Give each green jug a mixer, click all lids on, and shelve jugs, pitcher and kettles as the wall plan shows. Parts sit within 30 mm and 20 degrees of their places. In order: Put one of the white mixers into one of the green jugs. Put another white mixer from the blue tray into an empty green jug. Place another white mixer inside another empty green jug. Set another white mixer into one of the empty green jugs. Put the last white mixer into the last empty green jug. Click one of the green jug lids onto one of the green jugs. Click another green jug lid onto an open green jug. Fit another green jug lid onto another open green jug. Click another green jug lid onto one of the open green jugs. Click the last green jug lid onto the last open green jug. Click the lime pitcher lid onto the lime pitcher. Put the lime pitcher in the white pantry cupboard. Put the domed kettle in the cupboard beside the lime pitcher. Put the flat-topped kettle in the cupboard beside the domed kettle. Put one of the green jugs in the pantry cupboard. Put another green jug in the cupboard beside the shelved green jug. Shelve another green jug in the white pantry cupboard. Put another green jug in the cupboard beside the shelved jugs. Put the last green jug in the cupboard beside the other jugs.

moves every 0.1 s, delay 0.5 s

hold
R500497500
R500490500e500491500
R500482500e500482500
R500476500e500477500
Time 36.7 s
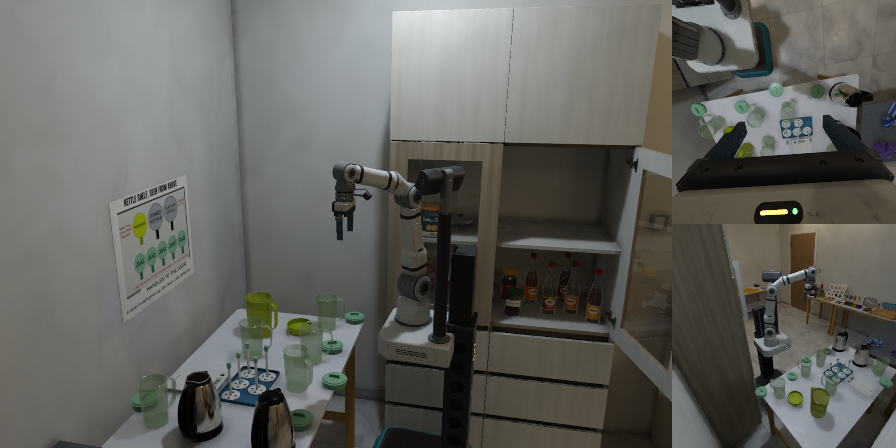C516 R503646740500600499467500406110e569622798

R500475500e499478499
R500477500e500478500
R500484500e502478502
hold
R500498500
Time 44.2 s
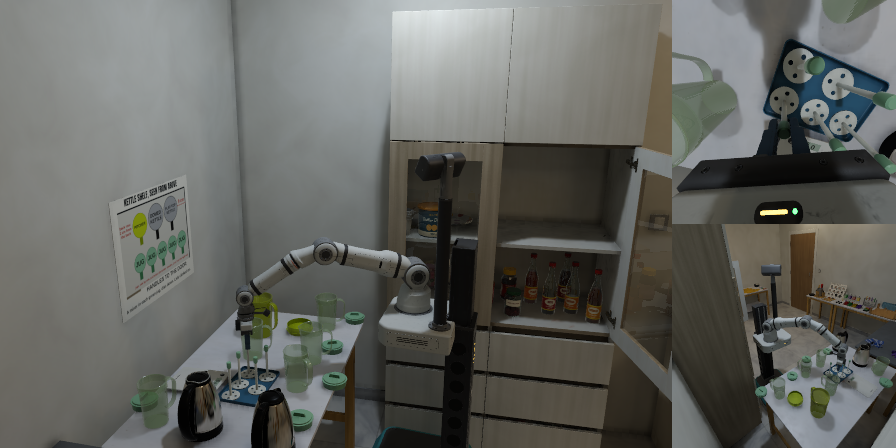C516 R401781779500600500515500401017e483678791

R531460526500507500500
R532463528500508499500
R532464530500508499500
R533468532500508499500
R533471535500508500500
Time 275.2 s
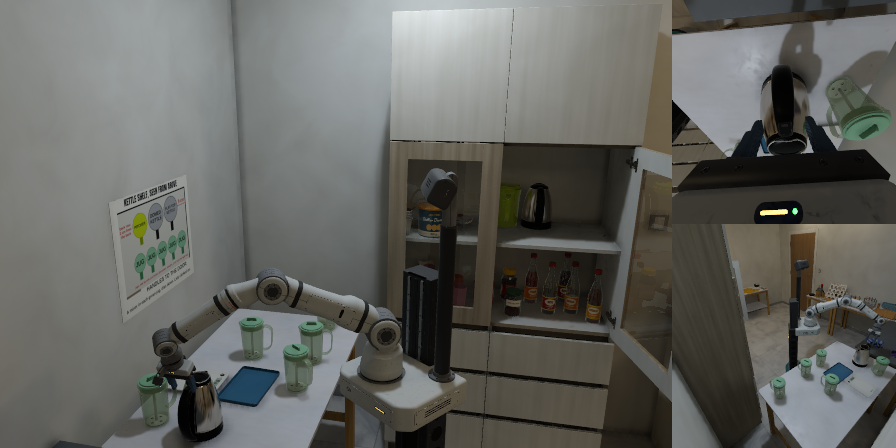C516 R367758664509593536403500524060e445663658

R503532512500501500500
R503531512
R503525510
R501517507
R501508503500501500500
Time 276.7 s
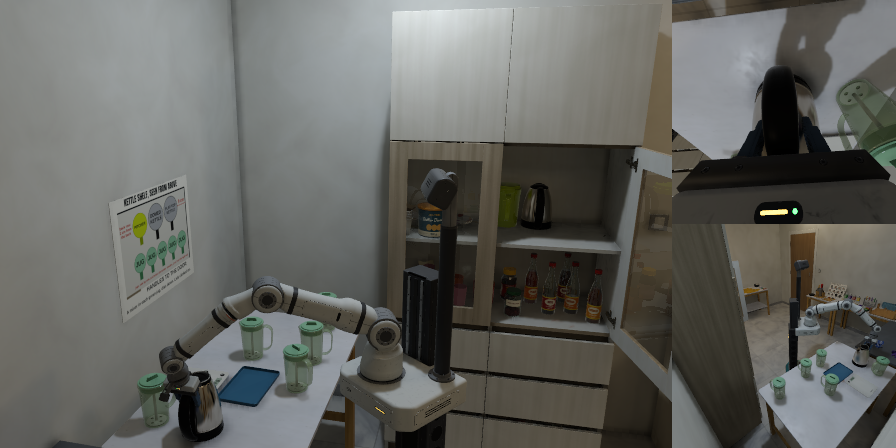C516 R369777672510593536404500526045e441671661

R500494501
R501486501
R503471503500499500500
R507460506502498500500
R515455514502495500500
R524459523502493500500
R532464530501491500500
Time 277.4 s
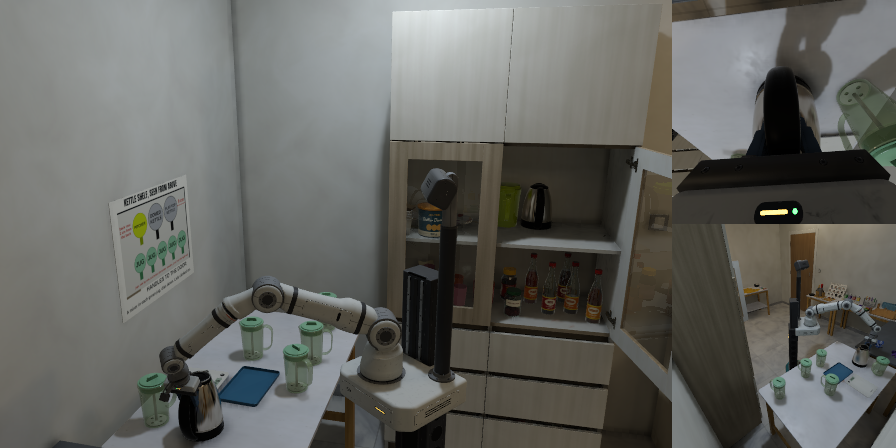C516 R369777672510593536403500526035e441671662

R534469533501490499500
R532474530501489499500
R528477527502490499500
R521482519502493499500
R514488512502496499500
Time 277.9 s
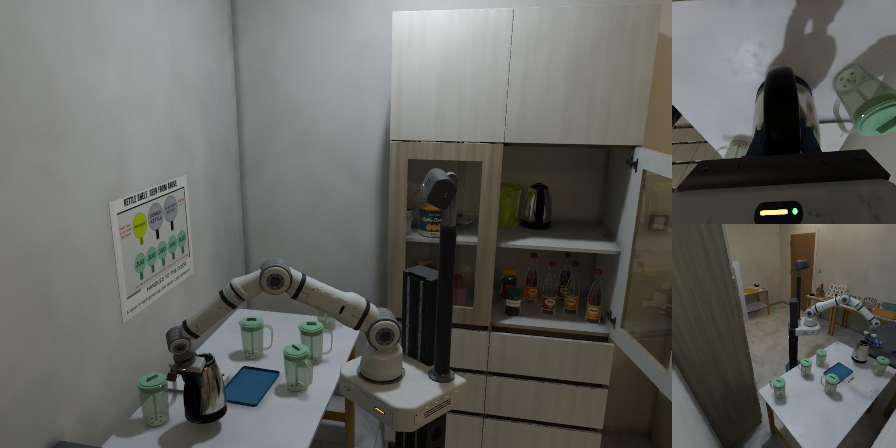C516 R373762676508593536402500521035e449654665

R506494505
hold
hold
R500498500
R501498501
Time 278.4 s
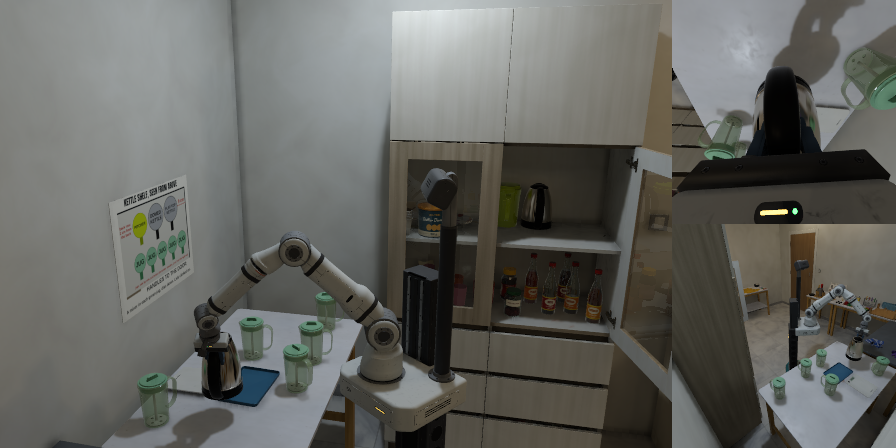C516 R389748692501593537400500503035e463636672

R504495504502499500500
R509491509502497500500
R517484517502494500500
R526479524502491500500
R532474529501489500500
R536472531501489499500
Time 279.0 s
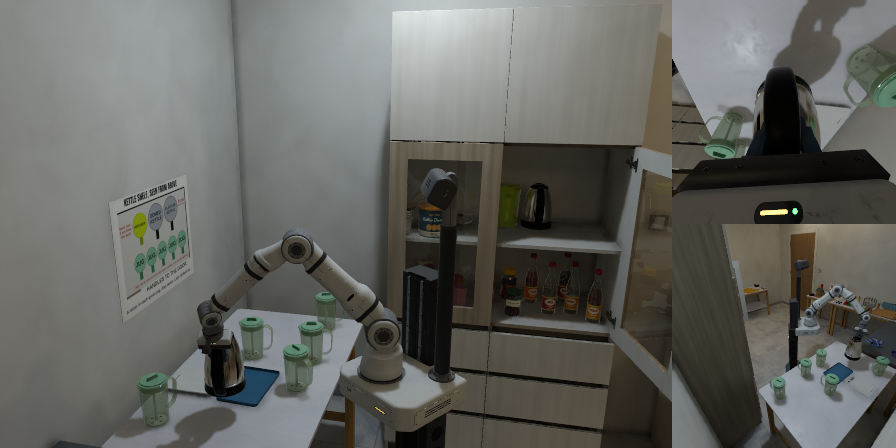C516 R391747693501593537400500501035e465634673

R536470532501489499500
R537471531502489499500
R537471531502489500500
R537471530501490500500
R537471530501491500500
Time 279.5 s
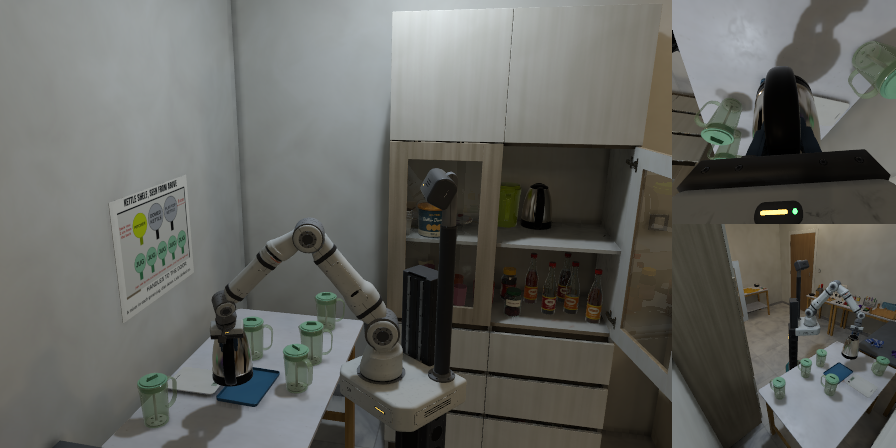C516 R400739702495593537401499488035e476625677

R538471530501491500500
R538472530502491500500
R539472530502492500500
R539474530502493500500
R539474530502493500500
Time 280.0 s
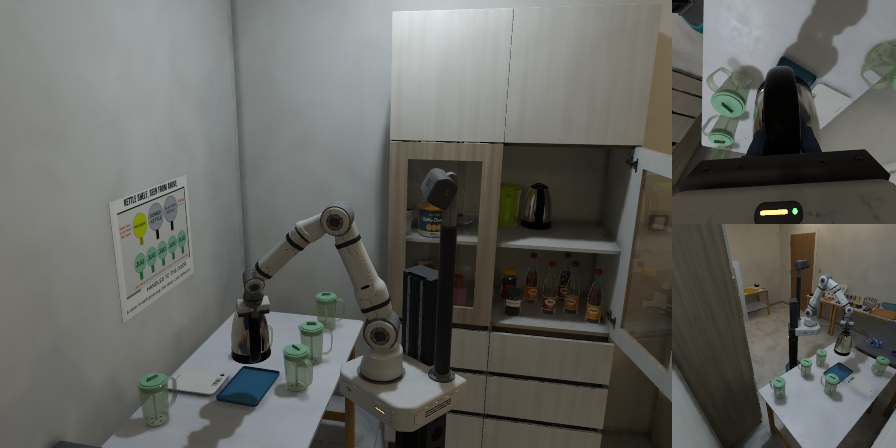C516 R419725719488593535405500469035e499614682

R540475530502493500500
R542476529502494500500
R542477528502495500500
R542477527502494500500
R542478525502494500500
